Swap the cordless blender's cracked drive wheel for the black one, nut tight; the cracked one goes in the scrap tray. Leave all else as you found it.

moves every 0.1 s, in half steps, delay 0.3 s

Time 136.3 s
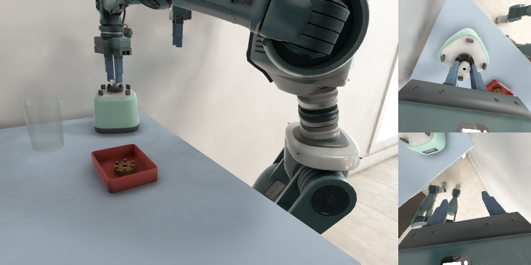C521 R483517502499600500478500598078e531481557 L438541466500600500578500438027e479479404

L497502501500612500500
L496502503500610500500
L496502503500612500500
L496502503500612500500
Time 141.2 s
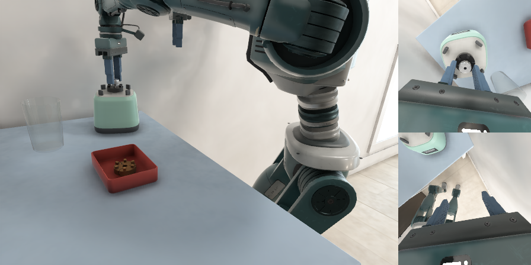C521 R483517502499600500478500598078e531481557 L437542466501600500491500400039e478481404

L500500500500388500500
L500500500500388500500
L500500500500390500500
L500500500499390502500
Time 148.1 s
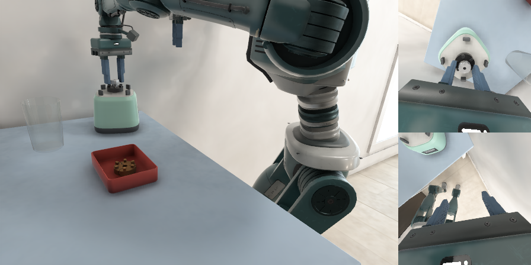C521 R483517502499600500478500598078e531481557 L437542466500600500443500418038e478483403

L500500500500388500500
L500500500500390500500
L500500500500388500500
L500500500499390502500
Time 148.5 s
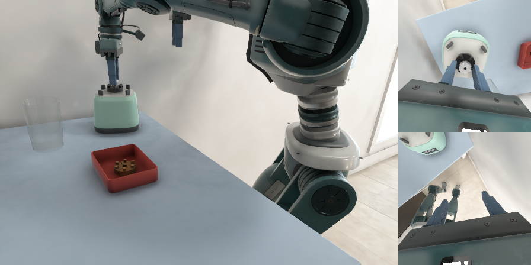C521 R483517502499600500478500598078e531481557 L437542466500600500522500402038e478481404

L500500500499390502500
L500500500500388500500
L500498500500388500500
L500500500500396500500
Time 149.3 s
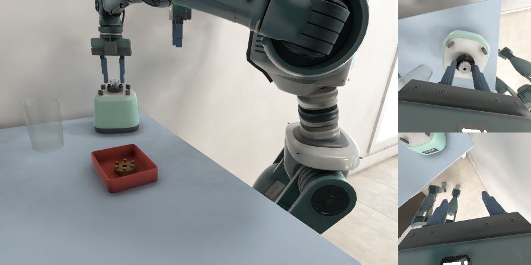C521 R483517502499600500478500598078e531481557 L437542466500600500597500525038e480478405

hold
hold
hold
L498500499500508500500
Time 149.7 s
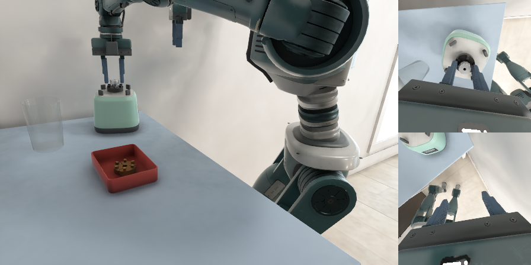C521 R483517502499600500478500598078e531481557 L437542466500600500596500529031e480477405

L500500500500548500500
L500500500500588500500
L500500500500606500500
L498500499500610500500
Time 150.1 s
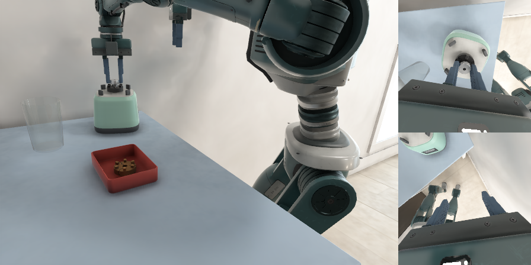C521 R483517502499600500478500598078e531481557 L437542466500600500597500523027e480478405

L498500499501612498500
L497500501501612498500
L497500501500612500500
L497500501500610500500
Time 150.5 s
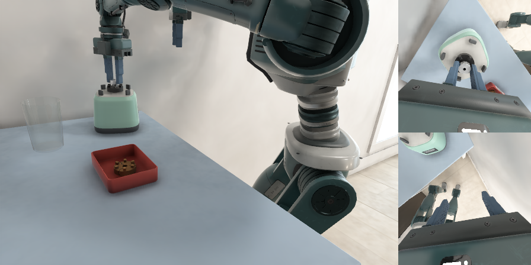C521 R483517502499600500478500598078e531481557 L437542466500600500585500447027e479479404

L497500501500612500500
L497500501500612500500
L496502503500610500500
L496502503498612499500
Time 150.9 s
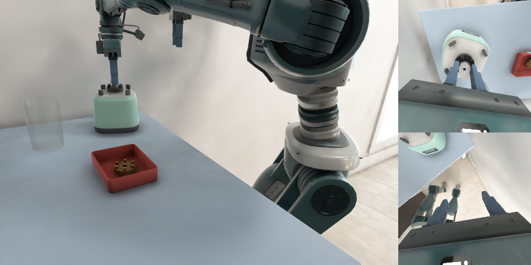C521 R483517502499600500478500598078e531481557 L438542466500600500507500400027e478482403

L496502503500612500500
L496502503500612500500
L498502504500612500500
L498502504501612498500e501502503
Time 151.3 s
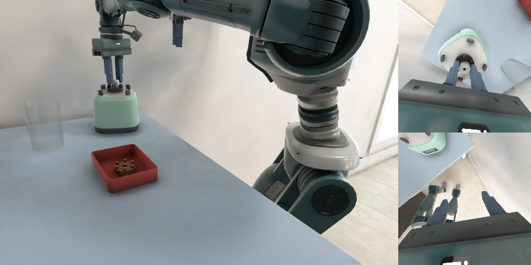C521 R483517502499600500478500598078e531481557 L437542466500600500431500427027e478484403

L498502504501612498500
L498502504501612498500
L500502504501612498500
L500502504501612498500
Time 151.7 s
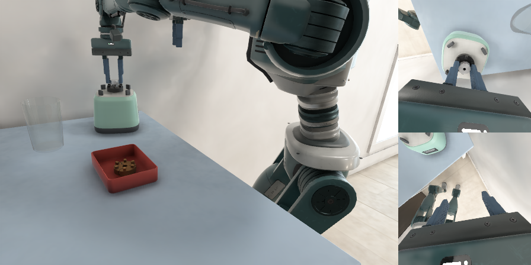C521 R483517502499600500478500598078e531481557 L437542466500600499400500491027e478484403

L500502504501612498500
L500502504501612498500
L500502504499612497500
L501502503499612497500
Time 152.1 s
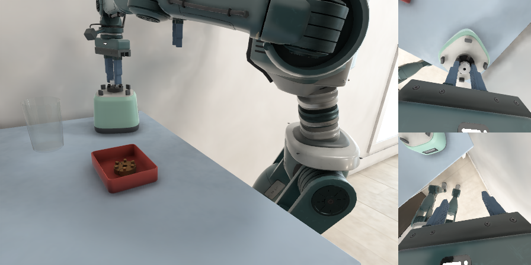C521 R483517502499600500478500598078e531481557 L437542466499600500434500575027e477486402

L501502503499612497500
L501502503499612497500
L501502503499612497500
L501502503500606500500
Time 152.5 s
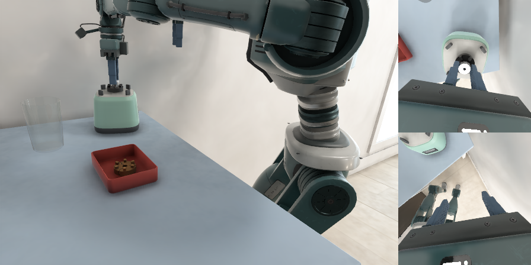C521 R483517502499600500478500598078e531481557 L437542466499600500500500600027e477487402

L501502503500566500500
L502502501500524500511
hold
hold
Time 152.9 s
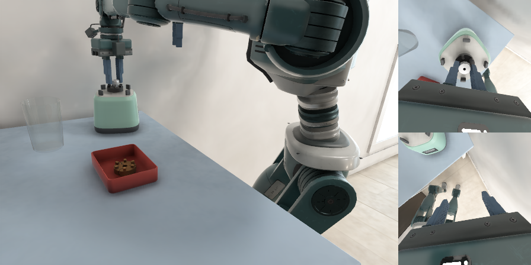C521 R483517502499600500478500598078e531481557 L437542466500600500572500570027e477488402

hold
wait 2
L500500500500458500500
L500500500500416500500
L499500502500400500500e503492504
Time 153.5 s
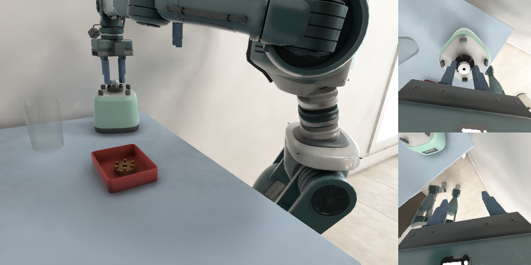C521 R483517502499600500478500598078e531481557 L437542466499600501573500568038e477488402

L499500502500398500500
L498498499500398500500
L501500498500398500500
L501500498499400502500
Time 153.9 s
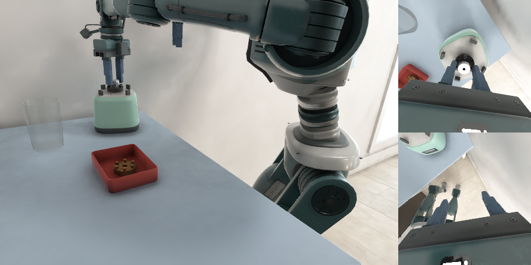C521 R483517502499600500478500598078e531481557 L437542467500600500532500595038e477487402

L500500500499398502500
L500500500500398500500
L500500500500398500500
L500500500500398500500
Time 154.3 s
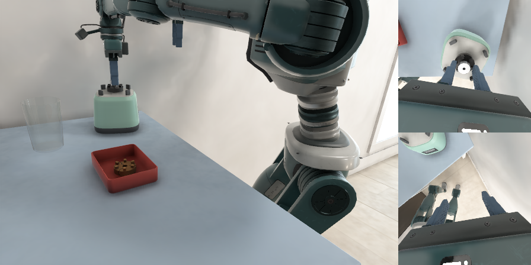C521 R483517502499600500478500598078e531481557 L437542466500600500458500591038e477486403

L502500501499398502500e504488502
L500500500499398502500
L499498502501400503500
L500500500502400501500
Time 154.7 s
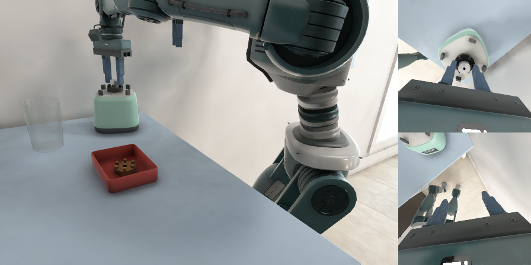C521 R483517502499600500478500598078e531481557 L437542466500600500404500528038e478485403

L501500498500398500500
L500500500500398500500
L499500502500406500500
L500500500500442500500
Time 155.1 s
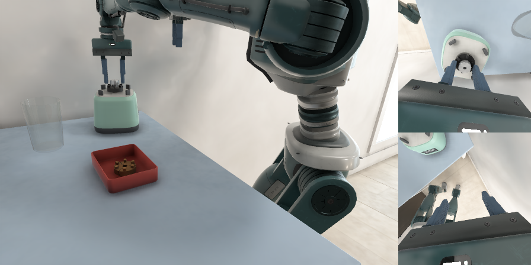C521 R483517502499600500478500598078e531481557 L437542466500600500407500463038e478484403

L500500500500478500500
hold
L500500500500500500462
hold
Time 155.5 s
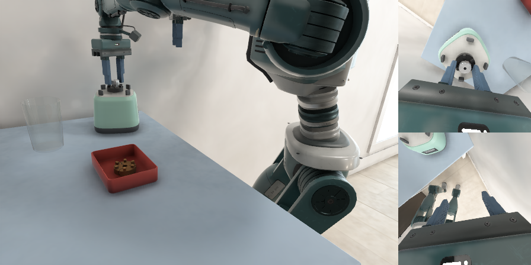C521 R483517502499600500478500598078e531481557 L437542466501600500446500416038e478483404

hold
hold
L502500501500508500500
L502500501500542500500
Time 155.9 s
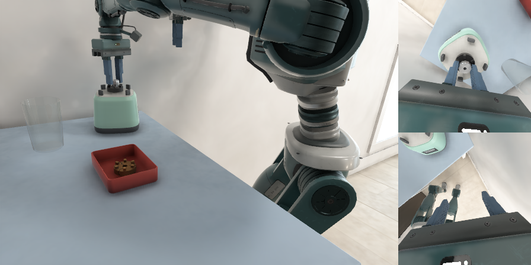C521 R483517502499600500478500598078e531481557 L437542466501600500448500414027e478483404

L502500501500578500500
L500500500500596500500
L500500500500598500500
L500500500501598498500
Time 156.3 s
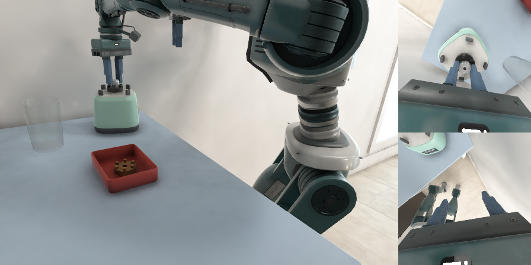C521 R483517502499600500478500598078e531481557 L437542466500600500438500422027e478484404

L500500500501598498500
L500500500500598500500
L500500500500600500500
L500500500499600497500
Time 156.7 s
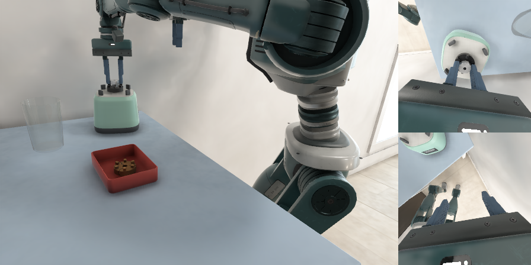C521 R483517502499600500478500598078e531481557 L437542466500600500401500483027e478485403

L497500501499600497500
L497500501500598500500
L497500501500598500500
L497500501500600500500
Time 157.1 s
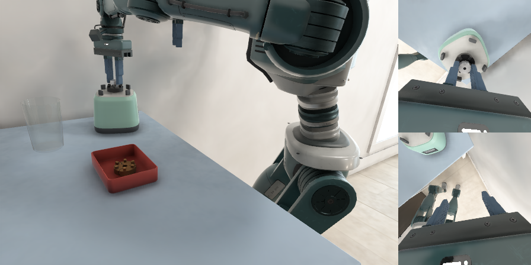C521 R483517502499600500478500598078e531481557 L437542466499600500416500554027e477486403

L497500501500594500500
L499500502500562500500
L501500503500524500500
L501500503
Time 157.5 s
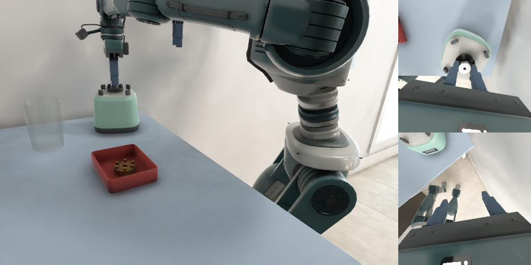C521 R483517502499600500478500598078e531481557 L437542466499600500472500596028e477487402

hold
L501500503500510500500
L501500503500546500500
L501500503499586497500
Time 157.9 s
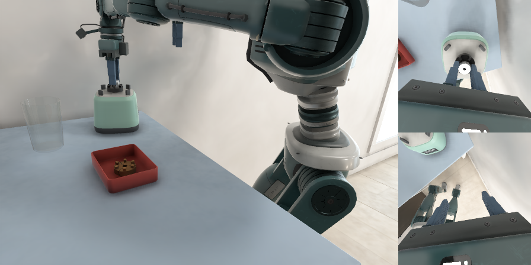C521 R483517502499600500478500598078e531481557 L437542466499600500499500600027e477487402

L501500503499606497500
L501500503500600500500e501496498
L501500503500564500500
hold
